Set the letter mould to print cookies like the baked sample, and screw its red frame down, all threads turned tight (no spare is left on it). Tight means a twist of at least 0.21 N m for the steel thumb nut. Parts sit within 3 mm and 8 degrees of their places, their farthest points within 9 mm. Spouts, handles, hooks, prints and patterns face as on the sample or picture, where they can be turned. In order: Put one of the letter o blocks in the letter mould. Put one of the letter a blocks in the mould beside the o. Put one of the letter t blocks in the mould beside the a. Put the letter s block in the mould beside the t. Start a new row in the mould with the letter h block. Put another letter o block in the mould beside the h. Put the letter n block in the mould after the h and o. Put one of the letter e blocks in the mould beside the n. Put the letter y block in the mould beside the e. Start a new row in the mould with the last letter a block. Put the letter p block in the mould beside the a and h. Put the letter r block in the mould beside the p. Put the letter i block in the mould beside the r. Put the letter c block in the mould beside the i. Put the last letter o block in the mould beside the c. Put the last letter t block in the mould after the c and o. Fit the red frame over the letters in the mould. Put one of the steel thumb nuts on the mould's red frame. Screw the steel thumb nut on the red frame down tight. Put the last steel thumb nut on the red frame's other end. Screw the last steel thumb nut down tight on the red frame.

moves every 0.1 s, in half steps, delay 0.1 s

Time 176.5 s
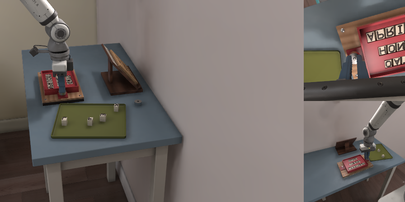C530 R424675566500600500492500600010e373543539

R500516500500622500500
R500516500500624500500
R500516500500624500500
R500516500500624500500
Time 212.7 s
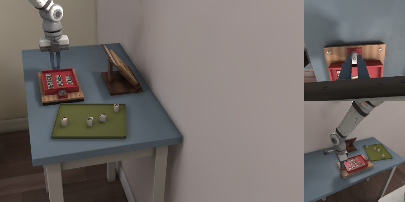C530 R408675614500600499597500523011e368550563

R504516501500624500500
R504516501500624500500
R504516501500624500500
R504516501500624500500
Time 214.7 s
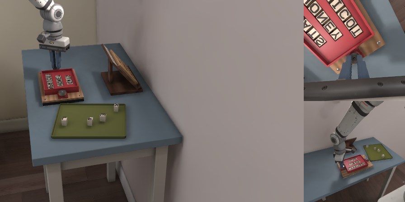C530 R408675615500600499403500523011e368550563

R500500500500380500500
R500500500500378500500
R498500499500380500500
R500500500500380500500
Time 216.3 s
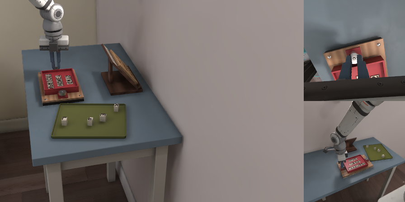C530 R408675615499600500597501525011e368550562

R500500500500380500500
R500500500501380498500
R500500500501378498500
R500498500500378500500
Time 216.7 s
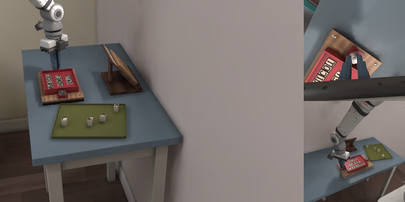C530 R408675615500600499552501586011e368550563

R500500500500380500500
R500500500500384500500
R500504500500402500500
R500506500500426500500
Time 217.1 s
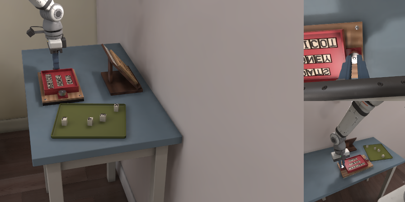C530 R408675615500600499458501591011e368550563

R500504500500458500500
hold
hold
hold
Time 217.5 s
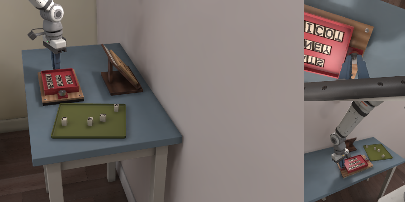C530 R408675615500600499436500577011e368550563

R501510498500528500500
R501514498500558500500
R500516500500590500500
R500516500499612502500
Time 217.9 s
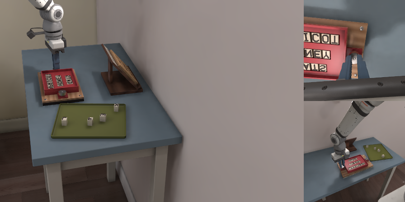C530 R408675615500600500459500591011e369550563

R500516500499622502500
R500516500500624500500
R500516500500624500500
R500516500500622500500
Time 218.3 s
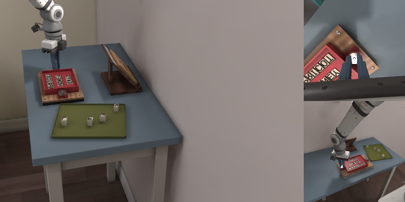C530 R408675614500600500544500590011e369550563

R499516502500624500500
R499516502500624500500
R499516502500624500500
R501516503500624500500
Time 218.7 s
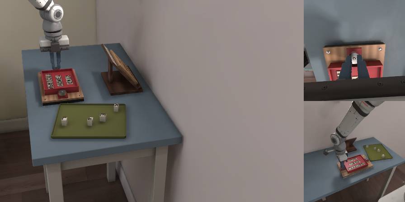C530 R408675614500600499597500523011e369550563

R501516503500624500500
R501516503500624500500
R501516503500624500500
R501516503500624500500
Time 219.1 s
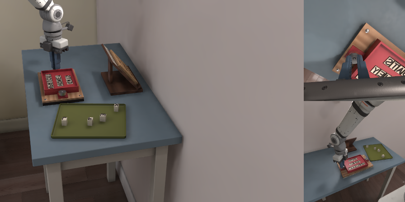C530 R408675614500600499579500438011e369550563

R504516501500624500500
R504516501500624500500
R504516501500624500500
R504516501500624500500
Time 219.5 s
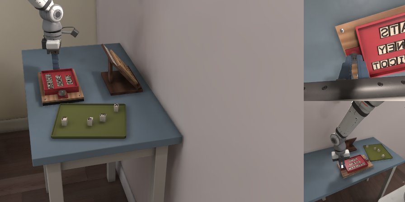C530 R408675615500600499502499400011e368550563

R504516499500624500500
R504516499500622500500
R503516499500622500500
R503516499500624500500
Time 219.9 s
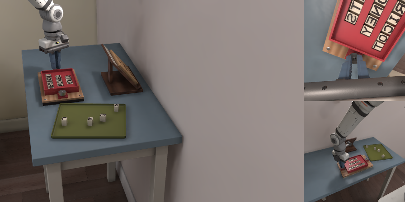C530 R408675615500600500424499435011e369551563

R503516499500624500500
R503516499500620500500
R503510499500602500500
R501506498500574500500
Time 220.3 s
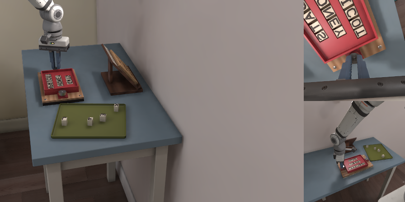C530 R408675615500600500400500507011e369551563

R501500498500518500500
R501496498500462500500
R501496498500418500500
R500498500500392500500
